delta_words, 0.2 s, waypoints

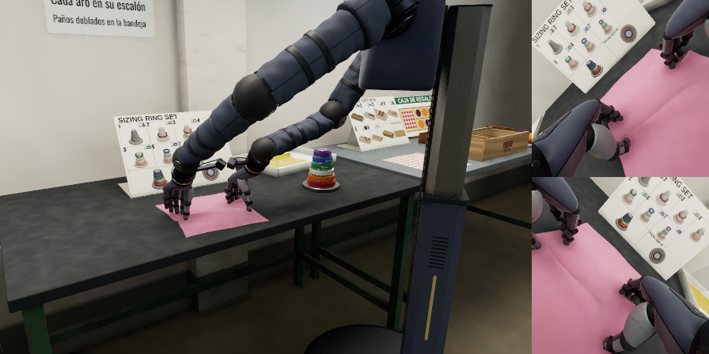R -84 440 1191, 1 100 2, -66 -1 75, 82, tips 14 -2 124, 21 93 125, 4 98 124, -13 95 122, -28 94 108. L -242 437 1090, -3 100 0, 43 1 -90, 41, tips 16 -33 124, 20 -86 128, 4 -92 126, -12 -97 121, -27 -94 107. Base. Camera 453, 0 28 96, 100 -1 0

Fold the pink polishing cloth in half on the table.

R right 3 down 4 near 3 tipaway 0 close 17t501503501i500495500m500495501r500496500l500498501 L right 4 down 4 near 5 tipaway 0 close 24t500496496i501516497m500515498r500516500l499511501 B500500500
